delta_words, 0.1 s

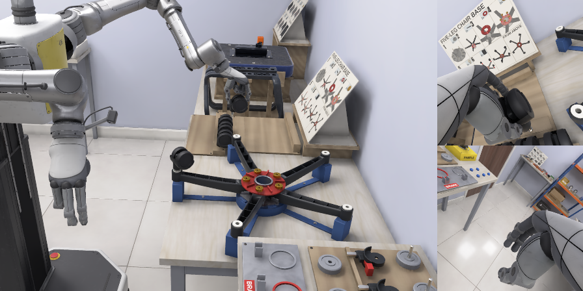R -261 527 715, 0 100 0, 15 0 -99, 38, tips 14 24 134, 26 77 136, 7 78 135, -11 44 71. L 97 629 1605, 2 100 0, -98 2 -20, 29, tips 14 -21 134, 19 -83 135, 7 -49 68, -11 -46 61. Base. Camera 1620, 2 46 89, 100 -4 0

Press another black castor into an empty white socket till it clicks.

R right 0 close 1t500500500r500500500 L right 11 near 55 ccw 4 tipleft 2 close 16t506460486i503538488m500501500r500500500 B500500500
